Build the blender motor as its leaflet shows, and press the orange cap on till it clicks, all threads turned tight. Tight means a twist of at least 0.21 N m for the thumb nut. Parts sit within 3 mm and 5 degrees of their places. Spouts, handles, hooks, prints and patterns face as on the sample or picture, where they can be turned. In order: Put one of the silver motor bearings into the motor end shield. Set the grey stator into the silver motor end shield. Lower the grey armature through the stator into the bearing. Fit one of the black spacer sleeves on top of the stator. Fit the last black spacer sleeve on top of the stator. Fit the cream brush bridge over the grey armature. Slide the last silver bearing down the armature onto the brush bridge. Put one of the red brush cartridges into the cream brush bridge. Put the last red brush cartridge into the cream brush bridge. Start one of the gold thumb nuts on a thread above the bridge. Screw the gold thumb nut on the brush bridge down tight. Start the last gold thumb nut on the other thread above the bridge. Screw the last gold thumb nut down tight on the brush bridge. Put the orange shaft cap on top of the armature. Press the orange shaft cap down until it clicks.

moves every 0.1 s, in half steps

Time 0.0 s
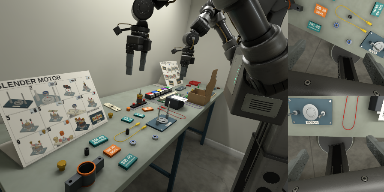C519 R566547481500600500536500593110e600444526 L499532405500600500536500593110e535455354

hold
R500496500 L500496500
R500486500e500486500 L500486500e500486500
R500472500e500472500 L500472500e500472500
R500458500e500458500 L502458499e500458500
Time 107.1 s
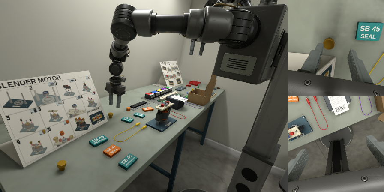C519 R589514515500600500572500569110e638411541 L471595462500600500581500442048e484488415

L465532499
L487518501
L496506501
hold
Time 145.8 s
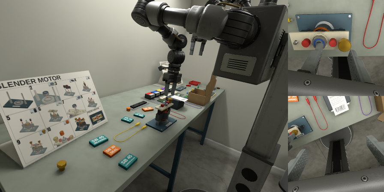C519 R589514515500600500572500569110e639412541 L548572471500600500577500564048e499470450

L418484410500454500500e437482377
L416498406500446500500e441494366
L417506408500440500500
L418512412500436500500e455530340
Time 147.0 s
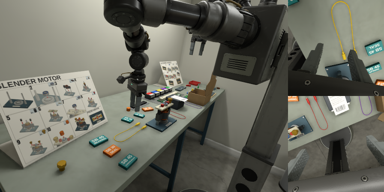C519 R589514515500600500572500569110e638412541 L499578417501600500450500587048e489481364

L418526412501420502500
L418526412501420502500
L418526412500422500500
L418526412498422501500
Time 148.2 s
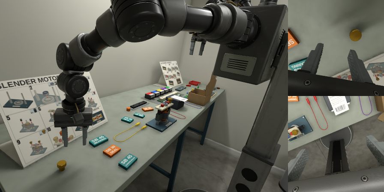C519 R589514515500600500572500569110e638412541 L454594368501600500404501471048e498488347

L450530449501478502500
L471524469499486503500
L489514487
L497506497
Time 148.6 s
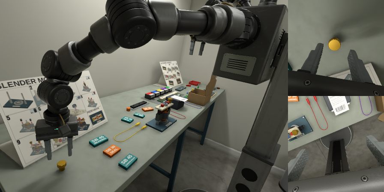C519 R589514515500600500572500569110e638412541 L445600358500600500410500457048e495492353

hold
hold
hold
L501510504
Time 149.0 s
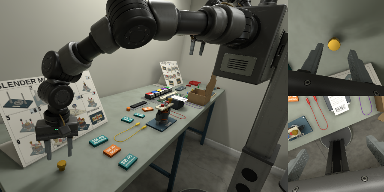C519 R589514515500600500572500569110e638412541 L445600358499600500410500457048e495492353

L503522507501500497500
L505538507
L502544506
L501542504
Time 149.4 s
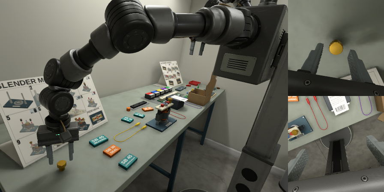C519 R589514515500600500572500569110e638412541 L445605359501600500410501457048e493496356

L499530503
L500516500
hold
hold
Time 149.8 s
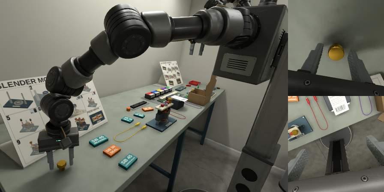C519 R589514515500600500572500569110e638412541 L445611360501600500410501457048e493498358

hold
hold
L500500500500500500460
L500500500500500500460
L502500499500500500460
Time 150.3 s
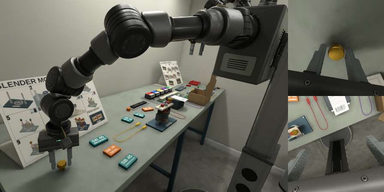C519 R589514515500600500572500569110e638412541 L445611360501600500410501457030e493498358

L502500499500500500470
hold
hold
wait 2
L500486500
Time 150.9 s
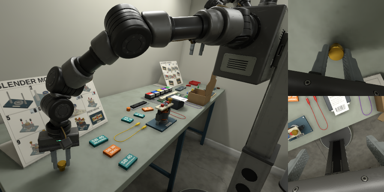C519 R589514515500600500572500569110e638412541 L445611360501600500410501457027e493498358

L503470503499498503500
L518450519499488503500
L537438539500474500500
L557436559500460500500
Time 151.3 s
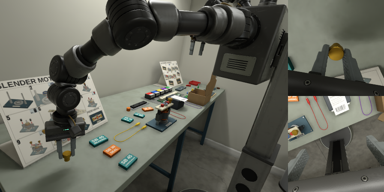C519 R589514515500600500572500569110e638412541 L450601364500600500415500447027e495492352

L571442571499450498500
L578450579499440498500
L580454583502432499500
L582460584502424499500
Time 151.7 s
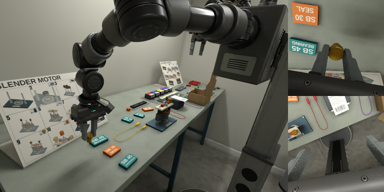C519 R589514515500600500572500569110e638412541 L464591379499600500443499418027e500488344

L584462583501420497500
L582464584499414498500
L583466586499410498500
L583468586500408500500
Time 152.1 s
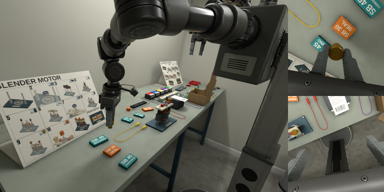C519 R589514515500600500572500569110e638412541 L480584395499600500497500400027e499487345

L583468586502406499500e471494541
L585470585502404499500e466492556
L585470585501404497500
L584472583499406498500
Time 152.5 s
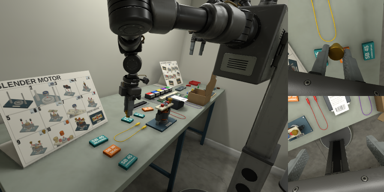C519 R589514515500600500572500569110e638411541 L496579412499600500556501417027e493486354

L584472588499408498500
Re502500499 L584474588499410498500e457480620
Re501500497 L585474587501414497500e459464638
Re502500499 L585474585500420500500e468456654
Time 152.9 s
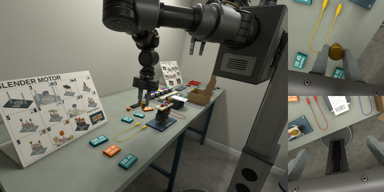C519 R589514515500600500572500569110e638411541 L513573428500600500593500462027e485483377

L585478585500426500500e482468664
Re501500502 L585484587499434498500e495474669
L585492585499440498500e513470675
L574504574502454499500e521478653
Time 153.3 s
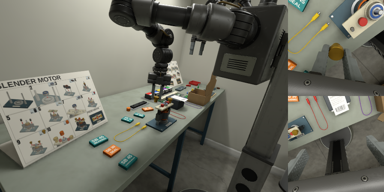C519 R589514515500600500572500569110e639411541 L529571445500600499600500503027e483477410

L559522558502464499500e526504621
L535528536502480499500
L514530514499490498500
L502520499
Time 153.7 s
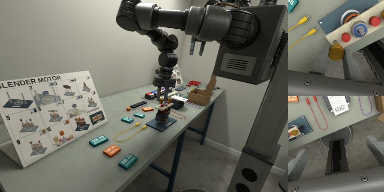C519 R589514515500600500572500569110e639412541 L535576451500600499599500516027e487479427

hold
hold
hold
hold
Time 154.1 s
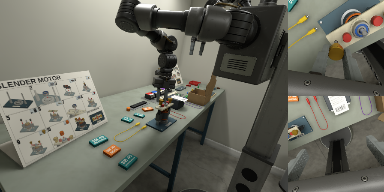C519 R589514515500600500572500569110e639412541 L535577451500600500599500516027e487480426

hold
L498506501
L498512501503500501500
L501514502
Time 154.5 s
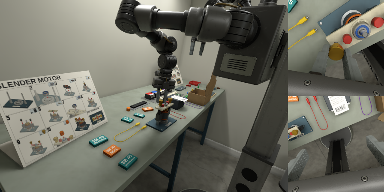C519 R589514515500600500572500569110e639412541 L535578451500600500599500516027e487481426

L501512502
L501512502
L500512500
hold
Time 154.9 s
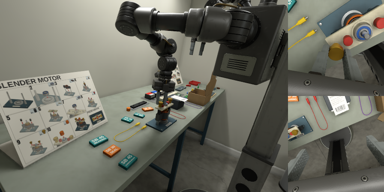C519 R589514515500600500572500569110e639412541 L535580451500600500599500516027e487484426

hold
hold
L501504502500516500500
L501502502500536500500
L501502502500570500500
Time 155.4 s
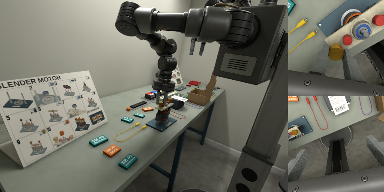C519 R589514515500600500572500569110e638412541 L535580451500600500599500510027e487484426

L501502502500598500500e499504498
L501502502500618500500
L501502502500624500500
L501502502500622500500e501504497
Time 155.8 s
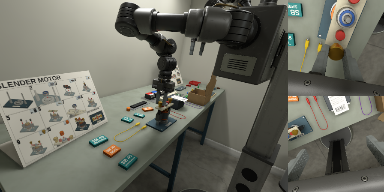C519 R589514515500600500572500569110e638412541 L535580451500600500580500440027e486485425

L501502502500624500500
L501502502500624500500
Re500502500 L501502502500622500500e501504502
L501502502501624502500
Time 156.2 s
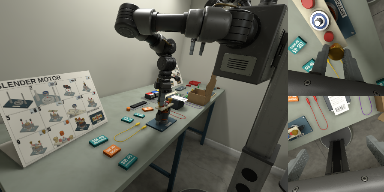C519 R589514515500600500572500569110e638412541 L535580451500600500511500401027e486485425

L501502502501624502500
L501502502500624500500
L501502502500624500500e500502500
L501502502500622500500
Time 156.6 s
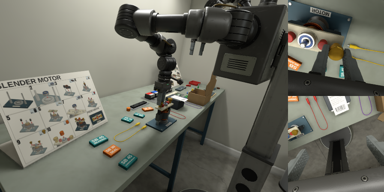C519 R589514515500600500572500569110e638412541 L535580451500600500435500424027e486486425

L501502502500622500500
L503502501500622500500
L503502501500622500500
L503502501500622500500e499502503
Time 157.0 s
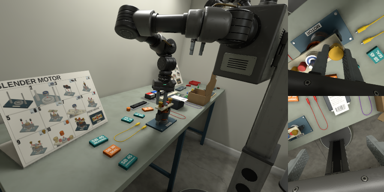C519 R589514515500600500572500569110e638411541 L535580451500600500400500496027e486487425

L503502501500622500500
L503502501500622500500
L503502501500622500500
L502502499502624499500e501504497
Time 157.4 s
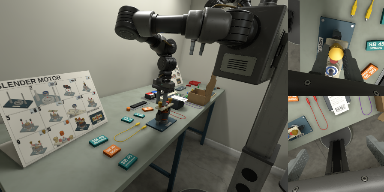C519 R589514515500600500572500569110e639412541 L535580451500600500421500562027e486488425

Re500498500 L502502499502622499500
L502502499500622500500e502492506
L500502500500622500500e504482509
L500502500500624500500
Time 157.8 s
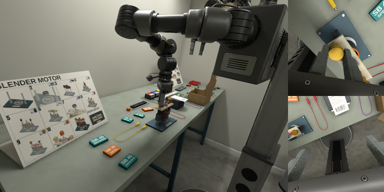C519 R589514515500600500572500569110e638411541 L535581451500600500501500600027e486486425

L500502500500620500500
L500502500500600500500
L500502500502574499500
L500502500502542499500
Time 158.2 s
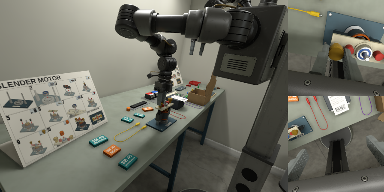C519 R589514515500600500572500569110e639412541 L535581451500600500564500577027e486486425

hold
hold
hold
L501502502500494500511
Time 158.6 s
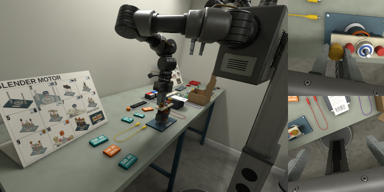C519 R589514515500600500572500569110e639412541 L535581451500600500570500572027e486487425

L501500502500482500500e502494506
L501500502500452500500
L501500502500420500500
L500500500500394500500e498496501
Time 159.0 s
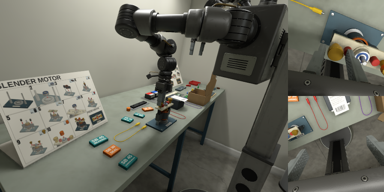C519 R589514515500600500572500569110e638411541 L535581451500600500539500592038e487486426

L500498500500382500500
L499498498500376500500
L500498500500374500500e499490503
L500500500500376500500
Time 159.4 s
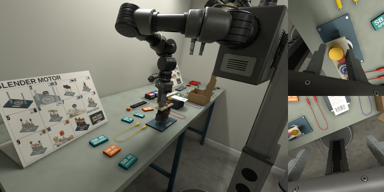C519 R589514515500600500572500569110e639412541 L535580451500600500459500591038e487485426

L500500500500374500500
L500500500500374500500
L500500500500374500500e499494503
L500500500500376500500
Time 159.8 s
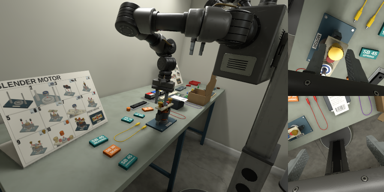C519 R589514515500600500572500569110e638411541 L535581451500600500405500531038e487484426

L502500499500376500500
L502498499500374500500
L500500500500374500500e500494504
L500500500500376500500
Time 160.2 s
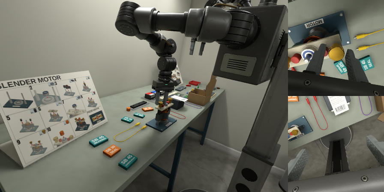C519 R589514515500600500572500569110e639412541 L535580451500600500409500459038e487483426

L500500500500376500500
L500498500500374500500e500492506
L500500500500374500500
L500500500500374500500
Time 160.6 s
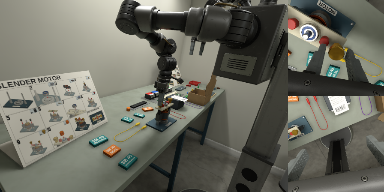C519 R589514515500600500572500569110e638411541 L535580451500600501469501405038e487482427

L502502499500374500500
Re499500498 L500500500500374500500e502494506
L500500500499376498500
L500498500499376498500
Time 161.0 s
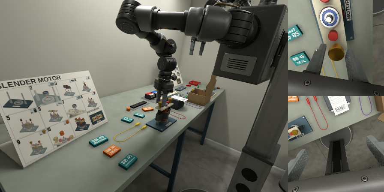C519 R589514515500600500572500569110e638411541 L535581451500600500559500419038e487481428

Re499500498 L502498499500378500500e501494504
L502500499500398500500
L500500500500424500500
L500500500500456500500
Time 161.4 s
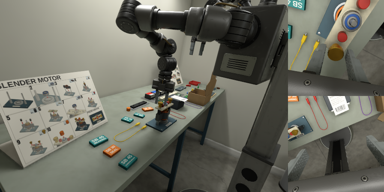C519 R589514515500600500572500569110e638411541 L535580451500600500595500469038e487481428

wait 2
L500500500
hold
L500500500500500500462
hold
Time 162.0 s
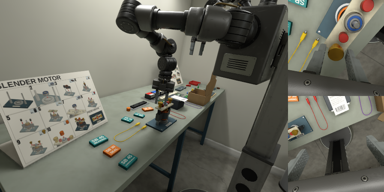C519 R589514515500600500572500569110e638411541 L535580451500600500596500473038e487481428

hold
hold
hold
hold
L500500500500508500500
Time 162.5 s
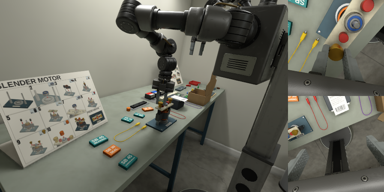C519 R589514515500600500572500569110e638411541 L535580451500600500596500473027e487481428

L500500500500522500500
L500500500500550500500
L500500500500584500500e500496500
L500500500500608500500
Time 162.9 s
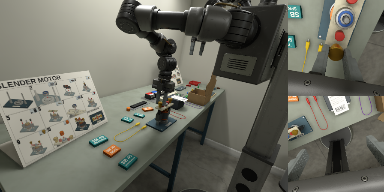C519 R589514515500600500572500569110e638411541 L535580451500600500578500437027e487481428

L500500500500620500500
L500500500500622500500
L500500500500622500500
L500500500500622500500e499500503
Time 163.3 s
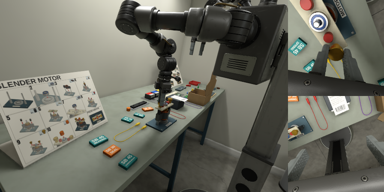C519 R589514515500600500572500569110e638411541 L535581451500600500509500400027e487482427

L500500500501622502500
L500500500501622502500
L500500500500622500500
L500500500500622500500e499502498
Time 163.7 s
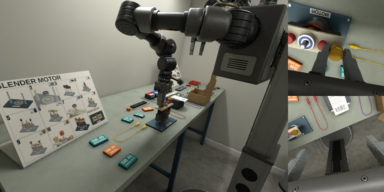C519 R589514515500600500572500569110e638411541 L535581451500600500433500425027e487483427

L501500502500622500500
L501500502501620502500
L501500502501622502500
L501500502500622500500e499504498
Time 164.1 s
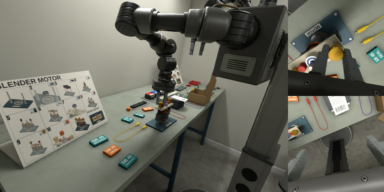C519 R589514515500600500572500569110e639412540 L535581451500600500400500497027e487484426

L501500502500622500500
L501500502500622500500
L501500502500622500500e499504498
L501500502500622500500
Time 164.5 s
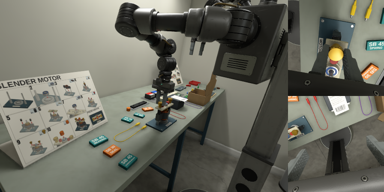C519 R589514515500600500572500569110e638411541 L535581451500600500422500563027e487485426

L501500502500620500500e501500502
L501500502500620500500
L503500501500622500500
L503500501502620499500e499502496
